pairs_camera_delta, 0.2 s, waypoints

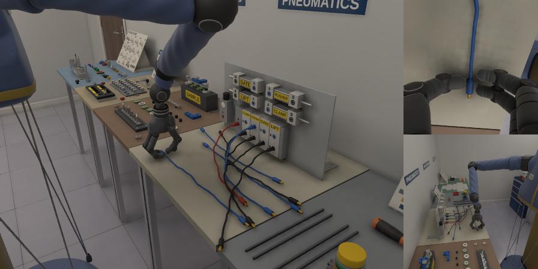R -153 79 1297, 0 88 48, -83 27 -49, 17, tips 0 -20 159, 15 20 160, -15 20 160. Base. Camera 639, -3 -90 -43

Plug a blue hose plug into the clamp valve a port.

position x=+0 y=+7 z=+4 rotation rx=-0.1 ry=+0.2 rz=+0.2 grip=-10 thumb thumb_x=+0 thumb_y=+4 thumb_z=+0 index index_x=+0 index_y=-7 index_z=+0 middle middle_x=+0 middle_y=-6 middle_z=+0 | base forward=+0 left=+0 turn_left=+0.0
